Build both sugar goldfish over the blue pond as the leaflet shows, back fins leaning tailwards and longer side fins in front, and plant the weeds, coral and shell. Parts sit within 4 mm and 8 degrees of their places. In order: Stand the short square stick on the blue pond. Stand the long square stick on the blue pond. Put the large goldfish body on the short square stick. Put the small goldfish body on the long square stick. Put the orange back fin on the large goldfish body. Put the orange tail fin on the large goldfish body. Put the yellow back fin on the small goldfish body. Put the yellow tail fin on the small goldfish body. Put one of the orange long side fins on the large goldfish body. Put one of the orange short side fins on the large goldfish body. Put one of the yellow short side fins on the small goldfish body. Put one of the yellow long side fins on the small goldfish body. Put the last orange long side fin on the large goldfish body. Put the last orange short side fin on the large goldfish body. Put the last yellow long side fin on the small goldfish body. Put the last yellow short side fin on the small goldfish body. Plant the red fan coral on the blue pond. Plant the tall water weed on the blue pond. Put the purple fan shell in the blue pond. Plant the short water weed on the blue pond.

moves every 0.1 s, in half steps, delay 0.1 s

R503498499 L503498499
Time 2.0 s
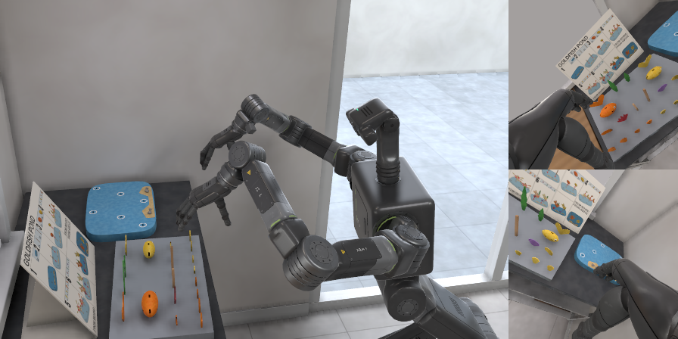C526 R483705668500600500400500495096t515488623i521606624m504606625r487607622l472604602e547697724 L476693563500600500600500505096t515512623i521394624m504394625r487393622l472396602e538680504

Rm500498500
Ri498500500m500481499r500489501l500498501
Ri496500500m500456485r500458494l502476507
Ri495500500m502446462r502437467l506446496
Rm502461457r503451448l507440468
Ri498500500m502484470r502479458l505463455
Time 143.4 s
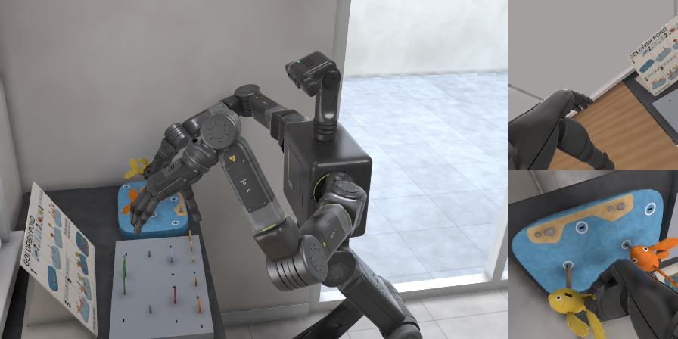C526 R414734706425541552512585449000t515538624i517555625m507545563r489543556l478542551e504673735 L463646492500600500598500520096t515512623i521394624m504394625r487393622l472396602e527661478

Rt501496500i500504500
R503496499t501492500i499507500m500500502r500499502l501498504
R509490486t500491500i499507500m500499507r500498506l500499503
R517482468501498498500i498505500m500499505r500499504l501498506
R532470443498490487500t499499500m500498505l500500503
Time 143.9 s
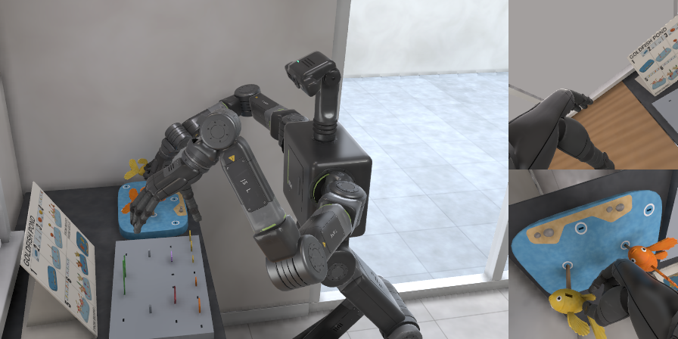C526 R414733705425541552512585449009t516529624i516562625m507544568r490541560l478540554e504673735 L463646492500600500598500520096t515512623i521394624m504394625r487393622l472396602e527661478

R546460423497482473500m500499504r500500502l500500503
R555454409497472461500l500500502e469476485
R559454402497468454500m500500502r500500502
R561458396496464450500m500501502r500500502l501500501
R563466393494464449500r500500502l501500501
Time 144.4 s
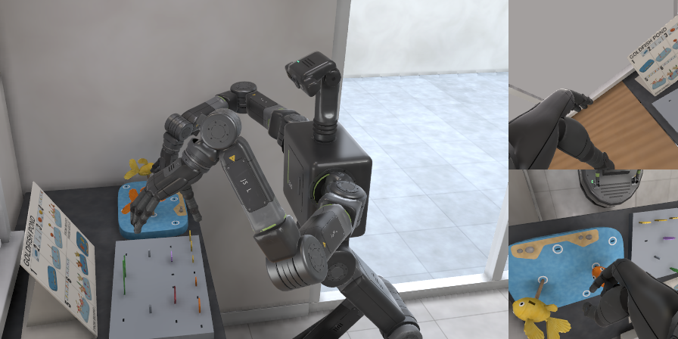C526 R428724683431564534547575454009t515529624i515564625m507543573r490541564l478540558e497668731 L463646492500600500598500520096t515512623i521394624m504394625r487393622l472396602e527661478

R561476392494464449500
R561484392494464449500r500500501
R561498392495464447500r500499501
R560512394494464449500e426494428
R559530398495464447500e429504424
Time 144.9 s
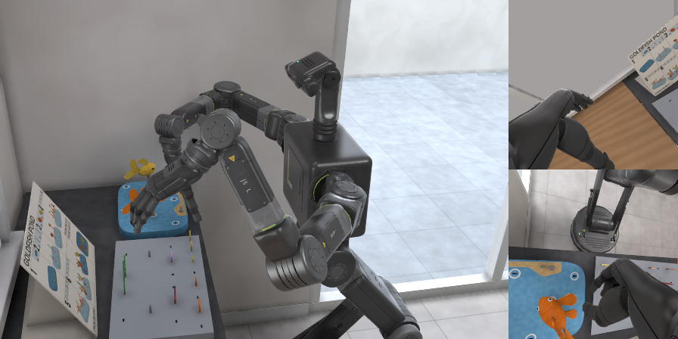C526 R443723656457589514584546472010t515529624i515564625m507543574r490540566l479540559e481665718 L463646492500600500598500520096t515512623i521394624m504394625r487393622l472396602e527661478

R556542401494464449500
R552558406495464447500
R547568413494464451500
R543576420493466453500
R539574431495470460500
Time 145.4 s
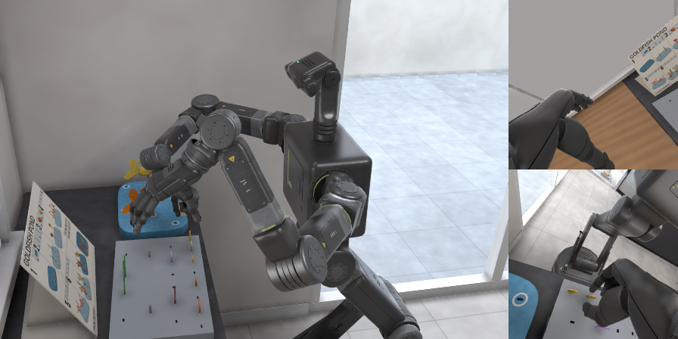C526 R455736636490599503599510496010t515529624i515564625m507543574r490540566l479540559e468671701 L463647492500600500598500520096t515512623i521394624m504394625r487393622l472396602e527661478

R527564452497480472500
R517548476499488485500
R506526494498496495500
hold
hold
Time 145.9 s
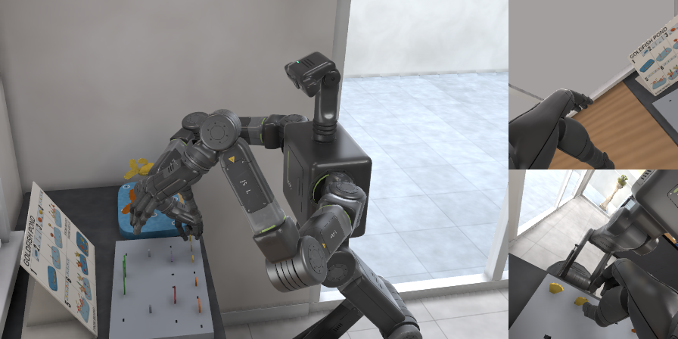C526 R461748627508600501599492509010t515529624i515564625m507543574r490540566l479540559e463682687 L463646492500600500598500520096t515512623i521394624m504394625r487393622l472396602e527661478

hold
R499498502
R499506502t500504500i501495500
R501520504
R502530505i501495500
R501530504t500503500i500495500
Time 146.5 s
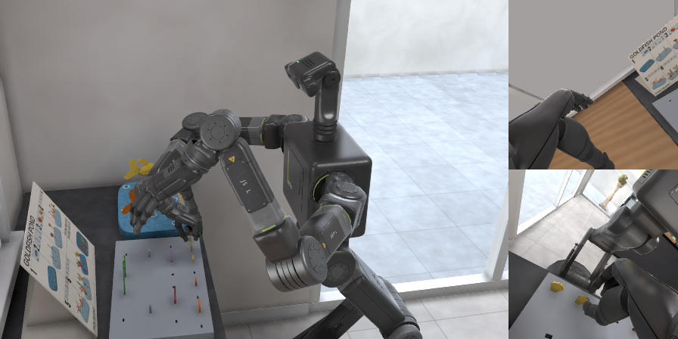C526 R460750627508600501599492509004t515532624i516560625m507543574r490540566l479540559e463683687 L463647492500600500598500520096t515512623i521394624m504394625r487393622l472396602e527661478

R501522503t500503500i500495500
Rt500503500i501495500
Rt500503501i501495500
Rt500503501
R501498503t500504500i500497499
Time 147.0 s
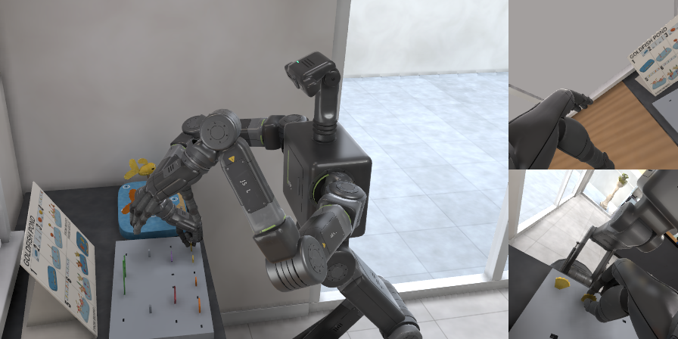C526 R460754627508600501599492509000t515536625i517553626m507543574r490540566l479540559e463685686 L463647492500600500598500520096t515512623i521394624m504394625r487393622l472396602e527661478

Rt500503499i500496499
R501498503t500507497i501492497m500500499r500500499
R501494503t501511496i502488496m500500497r500500497l500500497
R501484503t501512496i502487495l501500497
R501472503m500500497r500500497
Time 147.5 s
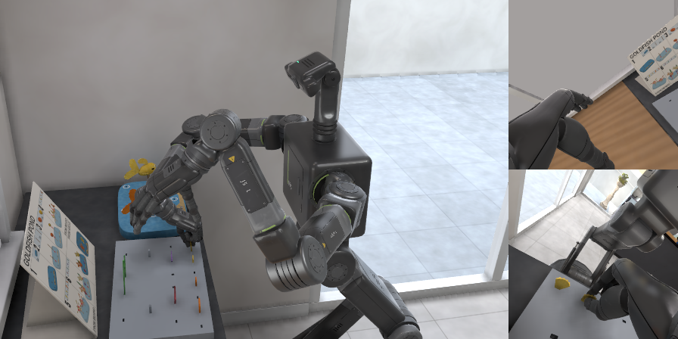C526 R460754627508600501599492509000t515538624i517552626m507543572r490540564l478540558e463685686 L463647492500600500598500520096t515512623i521394624m504394625r487393622l472396602e527661478

R500456506501504503500m500500497r500500497l501501498
R494442517504510508500i502489496m500500497l501500498
R489426532509518516500m500500497r500500497l500500498e510448539
R481416548514528526500e518434557
R476408562519536532500m500500497r500501497l500500498e526428564
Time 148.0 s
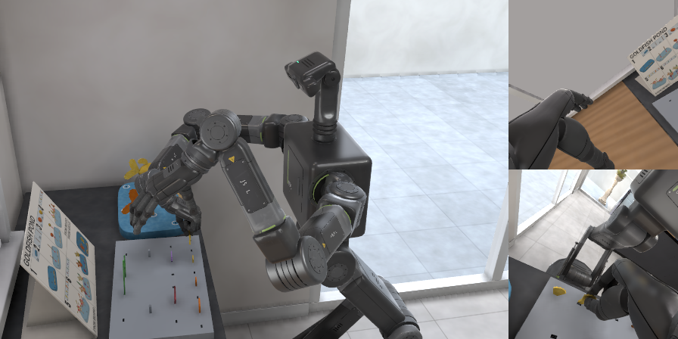C526 R459743630503600503600497503000t515538624i517551626m507544568r490540560l479540554e464678691 L463647492500600500598500520096t515512623i521394624m504394625r487393622l472396602e527661478

R473408571522538535500
R469414576521540537500
R465424583523542538500m500501498r500501499l500501499
R462440591523542538500
R458456597523542538500
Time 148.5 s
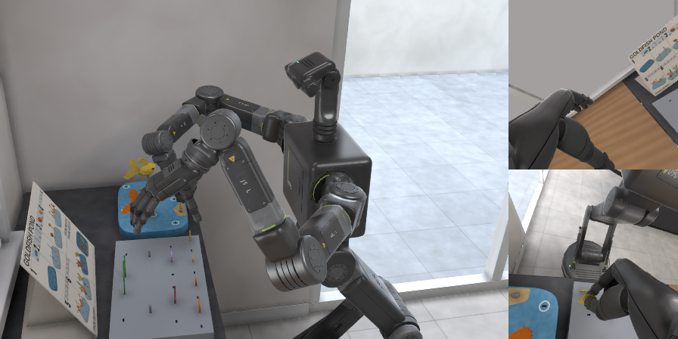C526 R451723647478595523593528474000t515538624i517551626m507544564r490541557l478540552e472663706 L463646492500600500598500520096t515512623i521394624m504394625r487393622l472396602e527661478

R454476603523542538500m500501499r500501499l500501499
R452494606523540538500
R450506608523538538500
R451516606521538537500e537506538
R451522604521538537500e532504530
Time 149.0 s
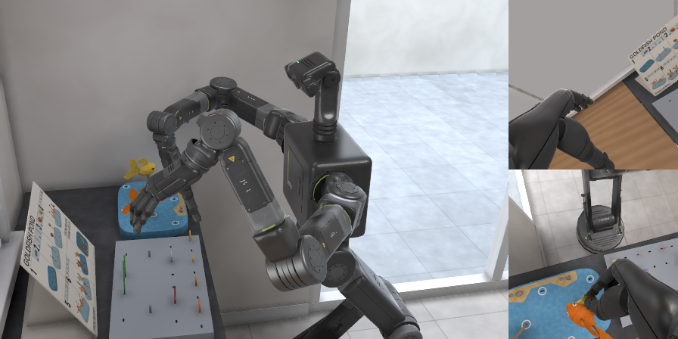C526 R438717675463577552563562454000t515538624i517551626m507545563r490542556l478542551e484661720 L463646492500600500598500520096t515512623i521394624m504394625r487393622l472396602e527661478

R450530601521538537500
R454532596520534533500
R458534585517528525500
R467530569511518517500
R477526549505508510500
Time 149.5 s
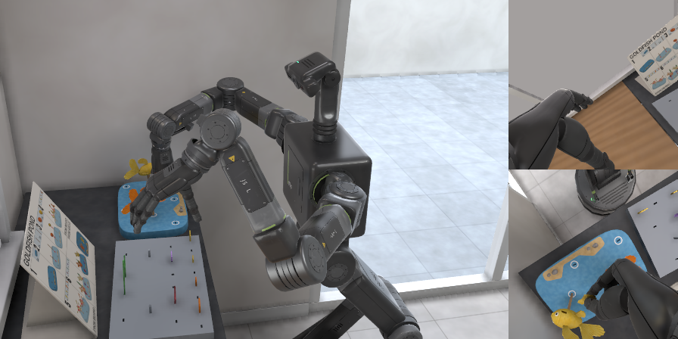C526 R426724698463558573531582451000t515538624i517551626m507545563r490542556l478542551e488664725 L463646492500600500598500520096t515512623i521394624m504394625r487393622l472396602e527662478

R488516530
R494508513
R499502502
hold
hold
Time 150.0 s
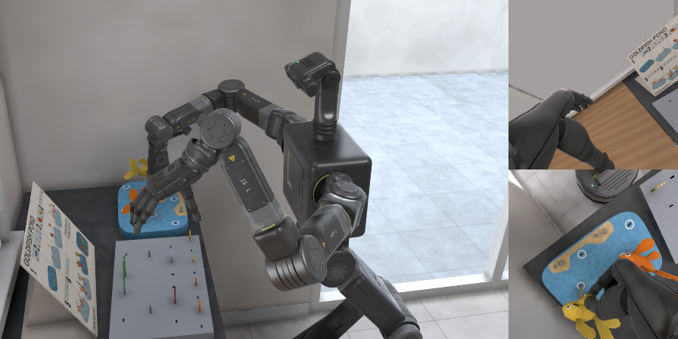C526 R424727703463556574528583452000t515538624i517551626m507545563r490542556l478542551e489665725 L463646492500600500598500520096t515512623i521394624m504394625r487393622l472396602e527662478

R502498501
R502498505499502504500
R501500509499502508500
R499502510
R498504512
R496504511t502512496r499501500
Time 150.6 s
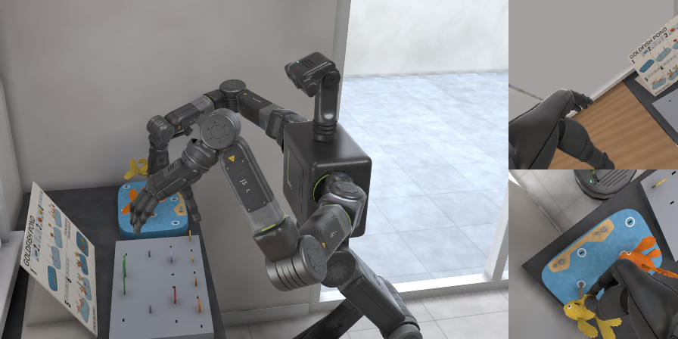C526 R423728705462555574525584451000t515538624i517551626m507545563r490542556l478542551e491666727 L463646492500600500598500520096t515512623i521394624m504394625r487393622l472396602e527662478

R496504511
R495504509
R497504509
R497506509
R497506509
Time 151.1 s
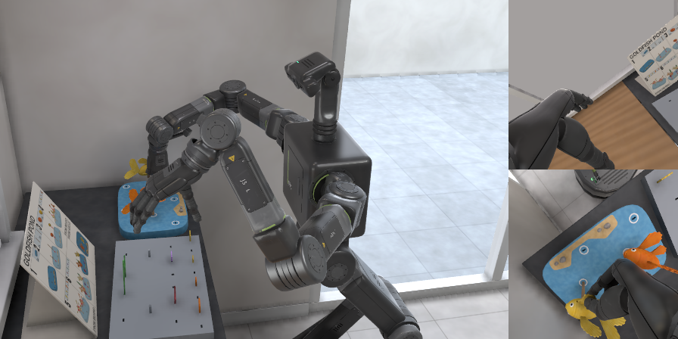C526 R422729707462555574525584451000t515538624i517551626m507545563r489543556l478542551e491667727 L463646492500600500598500520096t515512623i521394624m504394625r487393622l472396602e527662478

R497506509
R497504509
hold
hold
R502498501
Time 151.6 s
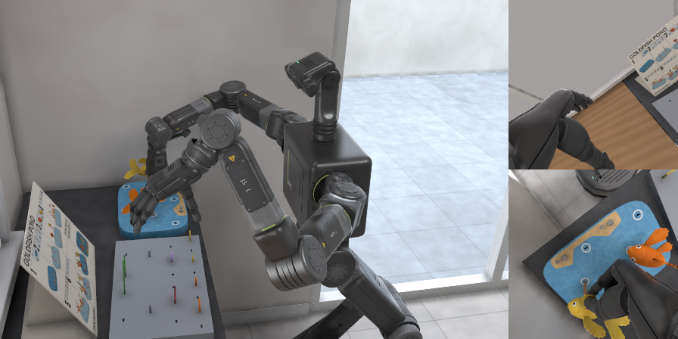C526 R421731709462555574525584451000t515538624i517551626m507545563r489543556l478542551e491667727 L463646492500600500598500520096t515512623i521394624m504394625r487393622l472396602e527662478

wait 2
Rt501506498i501494498
R499500502t500499500i500499500
Ri500501500
Rt500499500i500502500
Rt500498500i500502500
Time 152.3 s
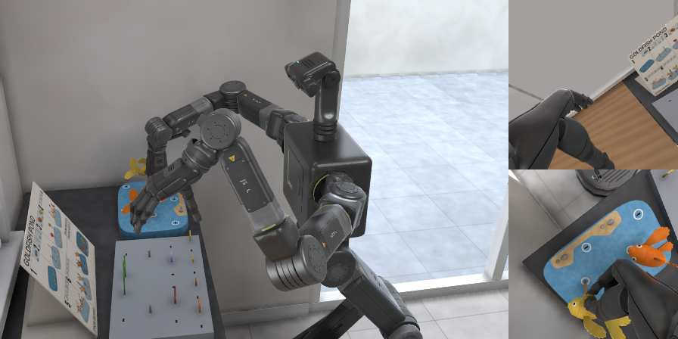C526 R421731709462555574525584451000t515536625i517552626m507545563r489543556l478542551e491667727 L463646492500600500598500520096t515512623i521394624m504394625r487393622l472396602e527662478

Rt500497500i499503500
R502498501t500492500i498510500m500498503r500498503l501499503
R503496497t500494500i499510500m500499504r501497504l500499503
R509488486t500497500m500499507r500498506l501498506
R517476470l500500503
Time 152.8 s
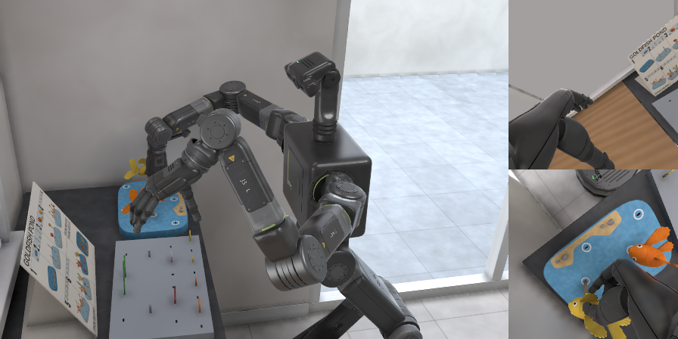C526 R421731709462555574525584451009t515529625i515562626m507544566r490540560l478541554e491667727 L463646492500600500598500520096t515512623i521394624m504394625r487393622l472396602e527662478

R523460447t500501500r500500502l500500503
R525444428m499500502r500500502l500500502e483476483
R526432414m499500502e473468474
R525422405m500500502r500500502e466460465
R525426405m500500502r500500502l501500501
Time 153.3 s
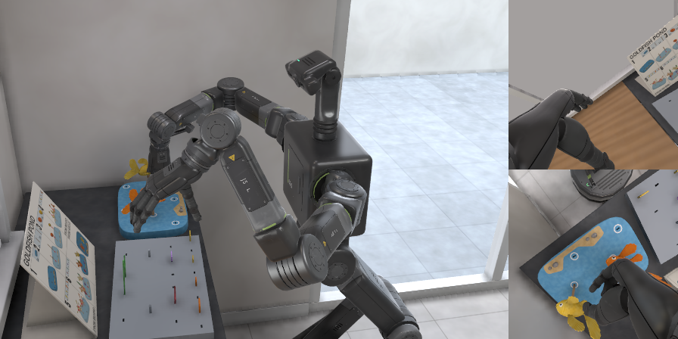C526 R426719694461555574524584451009t515530625i516564626m506544571r490540564l478540558e488663724 L463646492500600500598500520096t515512623i521394624m504394625r487393622l472396602e527661478

R520426412500502500500m500500502
R518442430m500500502
R512460453l500499501
R509478475
hold
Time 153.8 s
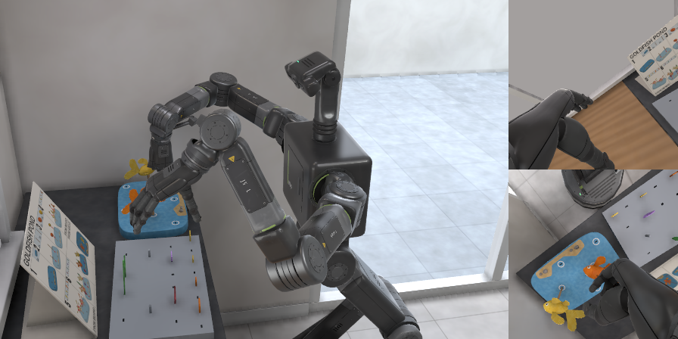C526 R430706677462555575524584451009t515530625i516564626m506543574r490540566l479539560e480656715 L463646492500600500598500520096t515512623i521394624m504394625r487393622l472396602e527661478

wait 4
R501500503
hold
hold
R503498503
hold
hold
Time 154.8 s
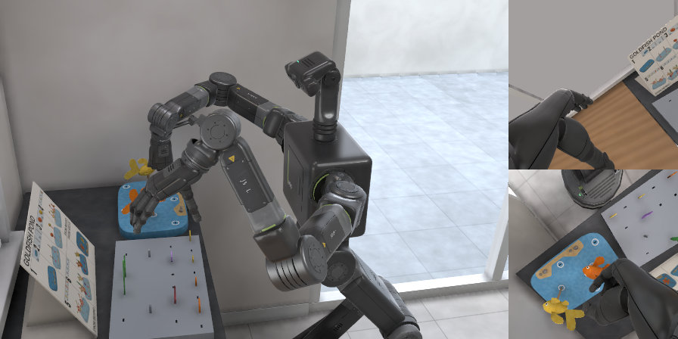C526 R430706677462555575524584451009t515530625i516564626m506543574r490540566l478539560e481656716 L463646492500600500598500520096t515512623i521394624m504394625r487393622l472396602e527661478

B500498504
B499493515
B498484532
B496476549
B496470561
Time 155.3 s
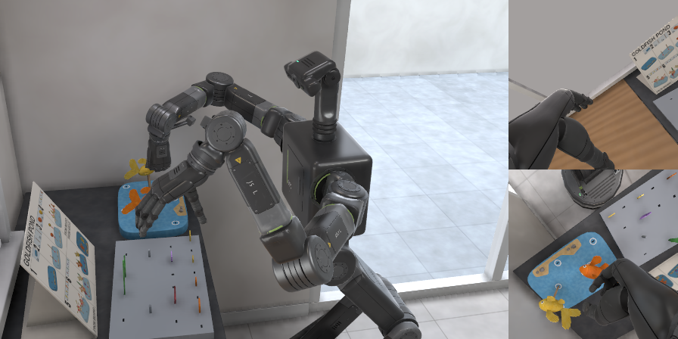C526 R427705674459554573526584452009t515530625i516564626m506543574r490540566l478539560e476656715 L467647490500600501597500524096t515512623i521394624m504394625r487393622l472396602e532661480

B496466569
B496463573
B496464572
B496467567
B497473557
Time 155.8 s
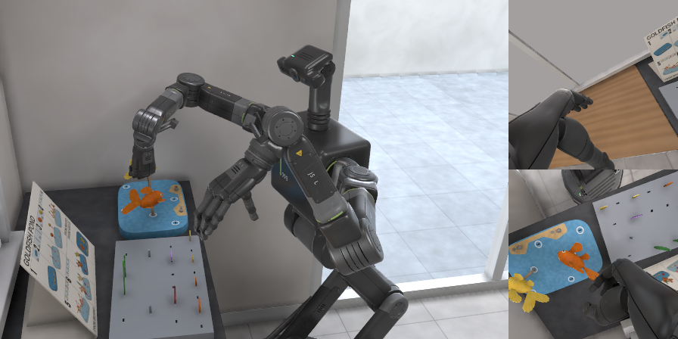C526 R411706658441555560538584461009t515530625i516564626m506543574r490540566l478539560e445656708 L498646491500600500588500548096t515512623i521394624m504394625r487393622l472396602e566661499

B497480543
B498487527
hold
hold
hold
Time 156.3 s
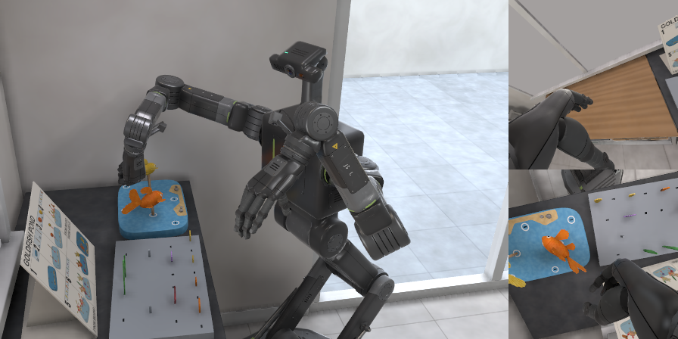C526 R406706649435555553542584465009t515530625i516564626m506543574r490540566l478539560e437656704 L511646494500600500582500558096t515512623i521394624m504394625r487393622l472396602e575661506

hold
hold
hold
hold
R503500499499498497500
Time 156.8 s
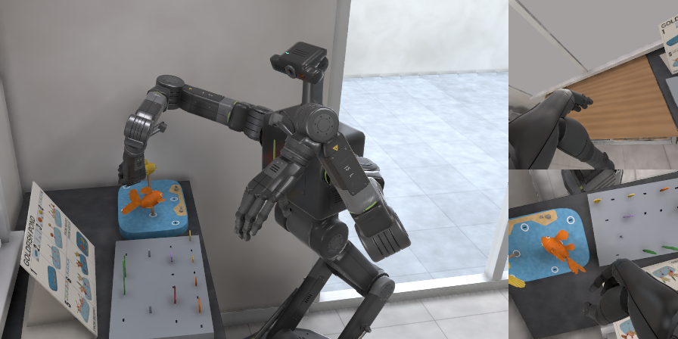C526 R406706649435555553542584465009t515530625i516564626m506543574r490540566l478539560e437656705 L510646493500600500582500557096t515512623i521394624m504394625r487393622l472396602e575661506

R506504494498494495500
R513510486497490490500
R518514479494486485500
R523518470490480480500
R530524462488476475500e496506492
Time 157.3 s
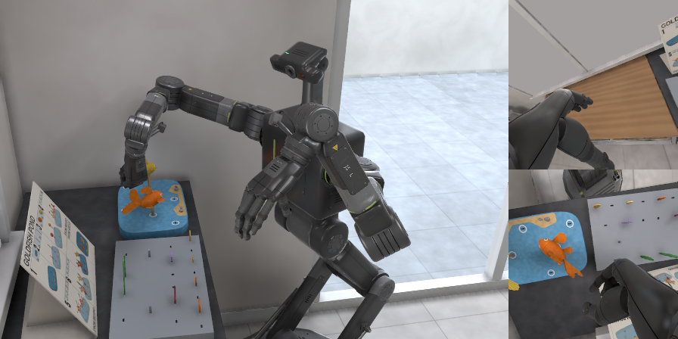C526 R409708646436561547550579466009t515530625i516564626m506543574r490540566l478539560e436657704 L510646493500600500582500557096t515512623i521394624m504394625r487393622l472396602e575661506

R539528454485470469500e496504488
R548528447482466466500e494506485
R555526439475462462500e495510490
R563524429470462458500e494512487
R569522422465460456500e493514483
